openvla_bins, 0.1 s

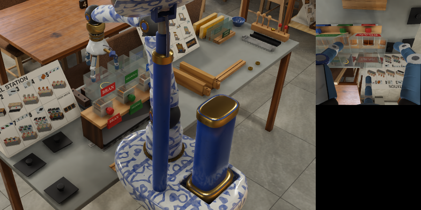R -243 -149 1735, -1 77 63, -96 17 -23, 127, tips 0 -72 146, 62 36 146, -61 36 147. Base. Camera 1342, 1 -79 -62

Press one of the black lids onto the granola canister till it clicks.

128 128 128 128 128 128 228 128 128 128 128 128 128 128 128 128 128 128 128
